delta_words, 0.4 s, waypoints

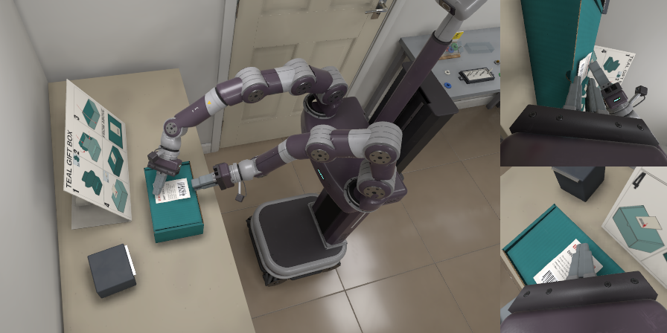R -149 1166 614, -22 73 -65, -94 1 33, 0. L -23 1161 644, -93 29 -22, -28 -96 -7, 13. Base. Camera 1270, 12 84 53, 99 -14 0

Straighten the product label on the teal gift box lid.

R right 1 down 9 tipaway 1 open 1 L right 22 down 40 away 7 tipaway 1 cw 5 tipright 6 B500500500
